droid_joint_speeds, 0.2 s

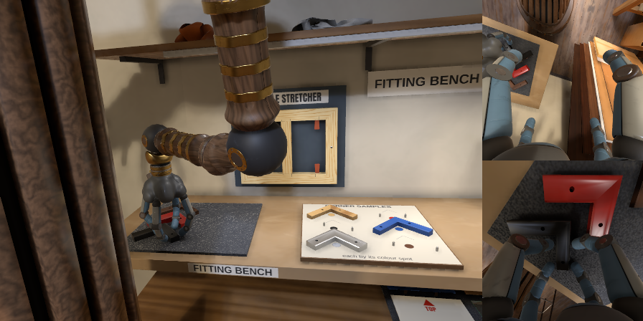R joints 19 17 -78 88 17 -91 142, 448 107 32, 0 0 -100, 13 -99 0, 56, tips 0 -37 178, 39 0 178, 0 39 179, -38 0 179. L joints 99 61 -104 142 61 -105 24, 384 386 343, 0 0 -100, -95 32 0, 195, tips 0 110 179, 110 0 179, 0 -110 179, -110 0 179. Torso joints 671. Base. Camera -313 -398 465, 92 31 -25, 31 -95 -7

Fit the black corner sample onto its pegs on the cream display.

[0.00, -0.01, 0.00, -0.03, -0.01, 0.03, -0.01, 0.75, 0.000, 0.012, 0.000, -0.010, 0.000, 0.000, 0.000, -0.010, 0.000, 0.010, 0.000, 0.000, 0.00, 0.00, 0.00, 0.00, 0.00, 0.00, 0.00, 0.00, 0.000, 0.000, 0.000, 0.000, 0.000, 0.000, 0.000, 0.000, 0.000, 0.000, 0.000, 0.000, 0.000, 0.000, 0.000, 0.00]
